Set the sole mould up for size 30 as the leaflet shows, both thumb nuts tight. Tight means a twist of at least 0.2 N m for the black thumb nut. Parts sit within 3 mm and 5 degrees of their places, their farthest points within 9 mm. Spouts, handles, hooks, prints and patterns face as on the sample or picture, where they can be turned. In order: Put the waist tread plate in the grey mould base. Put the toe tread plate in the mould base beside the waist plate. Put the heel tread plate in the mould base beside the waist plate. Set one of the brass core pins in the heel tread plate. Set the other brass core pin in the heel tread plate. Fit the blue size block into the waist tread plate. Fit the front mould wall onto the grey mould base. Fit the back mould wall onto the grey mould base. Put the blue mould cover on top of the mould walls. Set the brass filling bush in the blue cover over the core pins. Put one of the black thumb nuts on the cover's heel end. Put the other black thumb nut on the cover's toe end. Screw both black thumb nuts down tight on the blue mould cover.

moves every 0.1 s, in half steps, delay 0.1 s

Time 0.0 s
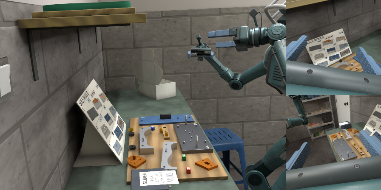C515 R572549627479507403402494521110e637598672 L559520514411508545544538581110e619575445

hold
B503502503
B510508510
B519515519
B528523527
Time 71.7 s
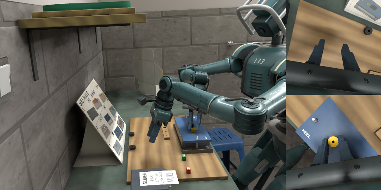C515 R544613527484594470413500549021e551571617 L498607492466594503488493599038e567567435

R500510500
R500508500
R500508500
hold
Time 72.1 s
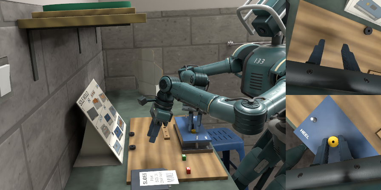C515 R544615527484594470413500549021e552572617 L498607492466594503488493599038e567567435

hold
R500502500500500500513 L496498505498500501506
L491496512
R500500500 L481500527498502501500
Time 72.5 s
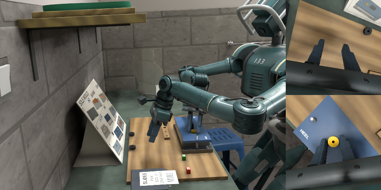C515 R544615527483594470413500549032e552572618 L497606492466594502488493599044e566567436

R500496500 L475508540497504502500
R498484504 L470516548496504505500
R492470507500502500500 L467520550496502505500
R475454524503506501500 L467524550496502505500
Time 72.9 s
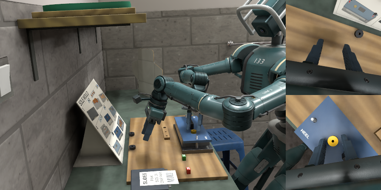C515 R543612527483594470413500549034e552571618 L491609503464593500490496599044e560568447

R454442544505510501500 L468524549496504505500
R438448560506514503500 L470528548498504504500
R425464570508516505500 L470528548498504504500
R417478577508518505500 L471530545498502504500
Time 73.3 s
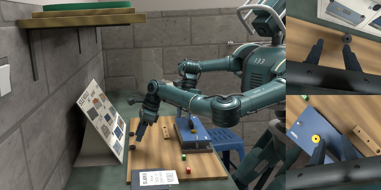C515 R533602538479595475417497556034e552565623 L484615512462592499493498600044e556569455

R415488580509518504500 L473530541498502504500
R417496579510518506500 L478526534498502504500
R418502578509518507500 L484522524498502504500
R421510574507518508500 L492518514
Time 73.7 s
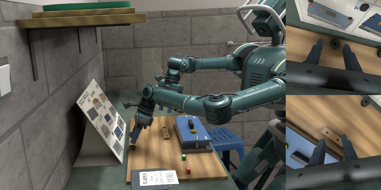C515 R514599555473595485426490566034e555561631 L479621520459591498494500600044e553571466

R425516570507516508500 L497512506
R440520559506514506500
R454520544503510505500
R471520526502506503500 L500500500
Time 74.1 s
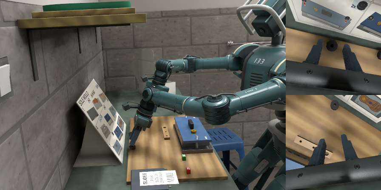C515 R498603570467594492435484574034e558562636 L478623522459591497495500600044e553572469

R487516513
R496508505
hold
hold
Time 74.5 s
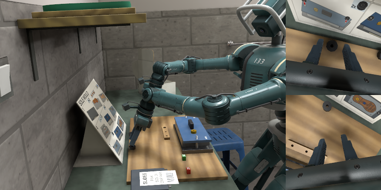C515 R496606572467594493436483575034e558563636 L478623522459591497495500600044e553572469

hold
L500506500
L500514500
L500520500
L500522500
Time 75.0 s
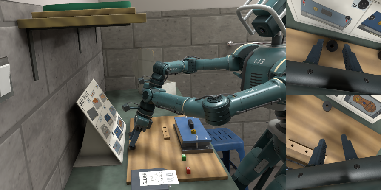C515 R496606572467594493436483575034e558563636 L478625522459591497495500600044e553573469

L500520500
L499516498
hold
L500502500
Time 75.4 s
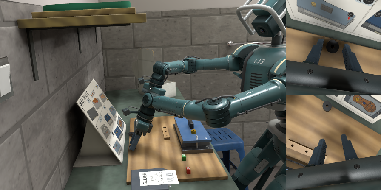C515 R496606572467594493436483575034e558563636 L478629522459591497495500600044e553575470

hold
hold
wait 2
R495500496 L500500500500500500477
R490500492497500499500
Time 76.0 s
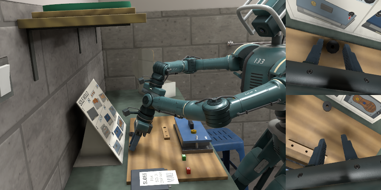C515 R496606572467594493436483575034e558563636 L478629522459591497495500600043e553575470

R481506488493498500500
R473514481490494499500
R468520477490494499500
R468522477490494499500 L502498499
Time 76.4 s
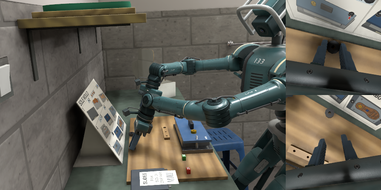C515 R491608568468594486434489574034e556565632 L478629522459591497495500600027e553575470

R468524477490494499500 L508490498500500500492
R467526480490494499500 L520478495500498500500
R469528479490494499500 L549466492500494500500
R469526479491496501500 L575458486500490500500
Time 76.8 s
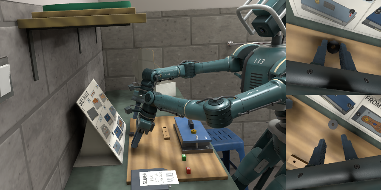C515 R483614563470593477430495571034e554569627 L484625521458591497493500600027e554574464

R472526480491496501500 L592458483500488500500
R475526482490496499500 L601460482499488498500
R478524487493496500500 L604464480499486498500
R485520490496498500500 L606466479501486497500e515488459
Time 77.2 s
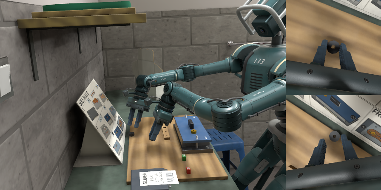C515 R477620559472591470428500569034e553572621 L505616517458591492483501599027e558572452

R491514493 L607472481501486497500
R495508499498500501500 L607474481499486498500
L605478482499486498500e506472475
R500500500 L599484483499488498500e501448478
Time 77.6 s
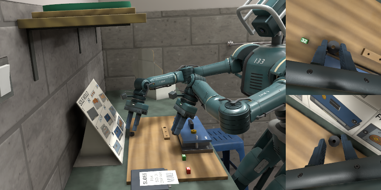C515 R476622558472591469428501569034e552573619 L529609513460591489473500596027e561569445

L584492485499490498500e499448487
L565500487499492498500e499454494
L542508492499494498500e498468497
L521510497e498482501
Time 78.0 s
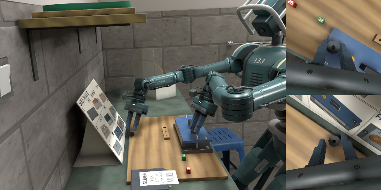C515 R476622558472591469428501569034e552573619 L542609511460591486468501595027e561561443

L509508499e499492498
hold
hold
L500498500
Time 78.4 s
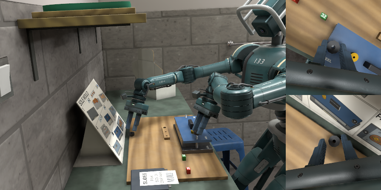C515 R476622558472591469428501569034e552573619 L544610510461591485467501594027e560558443

R500502500
R500508500 L498502501
R500514500 L498506501
R500520500 L500508500
R500522500 L500510500
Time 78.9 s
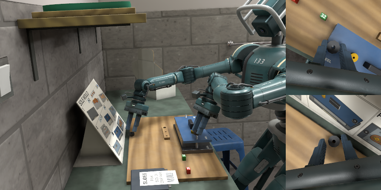C515 R476623558472591469428501569034e553574619 L544610510461591485467501594027e560559444

R500520500 L500510500
R500516500 L500510500
L500508500
R500502500 L500506500502498499500
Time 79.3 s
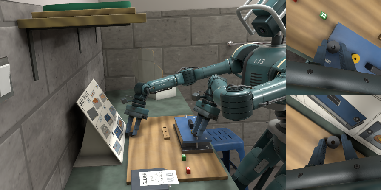C515 R476628558472591469428501569034e553575619 L544613510461591485467501594027e560560443

hold
L500500500500500500500
hold
hold
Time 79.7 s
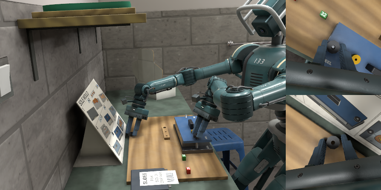C515 R476628558472591469428501569034e553576618 L544614510461591485467501594027e561560443

R500500500500498500486 L500500500500500500511
hold
R500500500500500500500
R503498501500500500500
R510488501500492500500 L500498500502498499500
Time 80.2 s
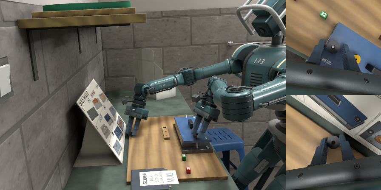C515 R476628558472591469427501569027e553576619 L544614510461591485467501594038e561560443

R521478504500482500492 L501496502504494495500
R545468509500462500500 L503494501507490491500
R568462513500442500500 L500492500509486488500
R584462516500428500500 L500492500511484484500
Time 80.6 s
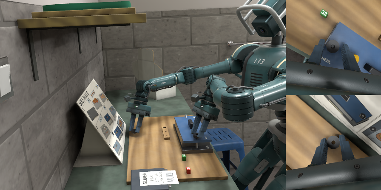C515 R482624559477591465417501556027e554574624 L544613510465593487463499593038e561560443

R591466516499422498500 L502492499511484484500
R595468519501422497500 L500494500511482484500
R596470520502420499500 L501494502511482484500
R596472520499420498500 L502492499510482482500
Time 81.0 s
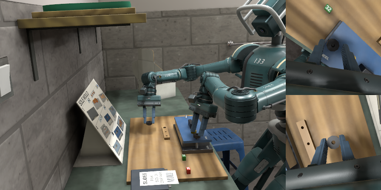C515 R501616563499591458400500503027e559573634 L544611510478597491451497587038e563561440

R597474522499420498500 L500492500509482483500
R596478525499418498500 L501494502507482484500
R592480527501418497500 L503494501507484484500
R589484524502424499500 L502496499506486487500
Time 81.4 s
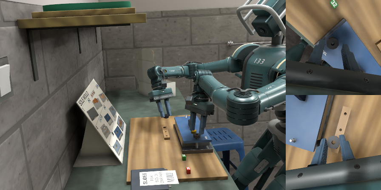C515 R525609569526590466421500439027e562571641 L545609511493600497437498578038e564562439

R583488523502428499500 L500496500506488490500
R569494522501438497500 L500498500502492492500
R552500518499452498500
R535506512499470498500
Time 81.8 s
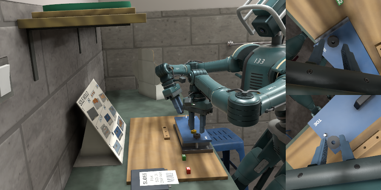C515 R540607573538591482456500410027e563570642 L545608511500600500432500573038e564562439

R520510507500484500500 L500500500500500500500
R508508502500492500500
hold
hold
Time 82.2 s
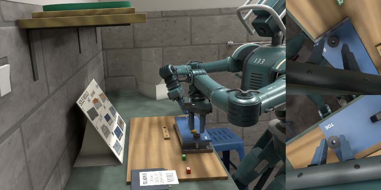C515 R545609575541590487471500404027e564571643 L545609511501600500431501573038e564562439

hold
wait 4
R500502500 L499508498
R500506500 L499516498500502500500
R500508500 L500520500
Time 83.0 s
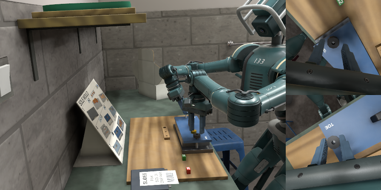C515 R545609575541590487471500404027e564571643 L544610510501600500432501573038e564563439

R500510500 L500520500500502500500
R500510500 L500520500
R500510500 L500516500
R500510500 L500508500
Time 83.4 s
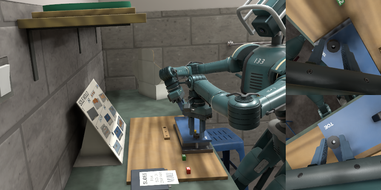C515 R545612575541590487471500404027e564572643 L545614510501600500433501574038e564565438

R500508500
hold
hold
R500500500500500500512
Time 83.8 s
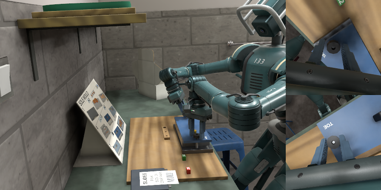C515 R545613575541590487471500404027e565573643 L545615510501600500433501574038e564565438

hold
hold
R500498500
R500490500499498503500
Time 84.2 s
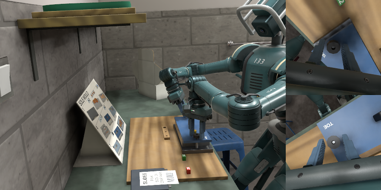C515 R545612575541590488471500404039e565573643 L545615510501600500433501574038e564565438

R500480500500492507500
R498482501498474520500e499480505
R497488499494456534500
R498490501496448540500
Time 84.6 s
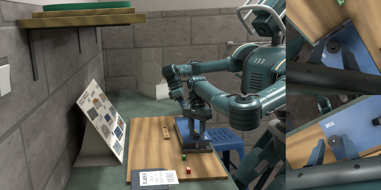C515 R545609575532594491485496401039e564570643 L545615510501600500433501574038e564565438

R498492501500448539500
R496494500501454534500
R497496499504464526500 L500502500
R498498501505476516500
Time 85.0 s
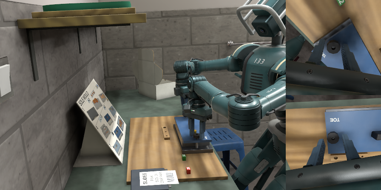C515 R544608575507600498523497403039e565568645 L545615510501600500433501574038e564565438

R500500500503486510500
R500500500
R500500500500498500500
hold
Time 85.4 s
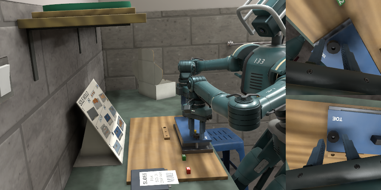C515 R544608575500600501532500405039e565567645 L545615510501600500433501574038e564565438

R500500500500500500500
hold
R500508500500496500500
R501514502500492500500
R501518502500494500500
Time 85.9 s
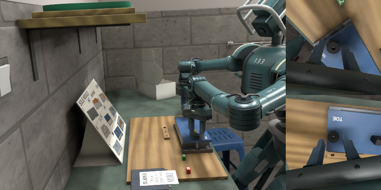C515 R544609575501600501535500406039e565568646 L545615510501600500433501574038e564565438

R500520500
R500520500
R500516500
R500510500
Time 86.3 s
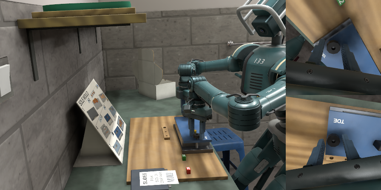C515 R544613575501600500536500407039e566569646 L545615510501600500433501574038e564565438

hold
hold
hold
R500500500500514500483 L500500500500516500484
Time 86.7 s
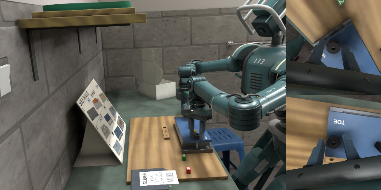C515 R544614575501600500536500407039e566570646 L545615510501600500433501574038e564565438

R500500500500534500500 L500500500500536500500
R500500500500566500500 L500500500500564500500
R500500500500592500500 L500500500500590500500
R500500500500602500500 L500500500500602500500e499488498
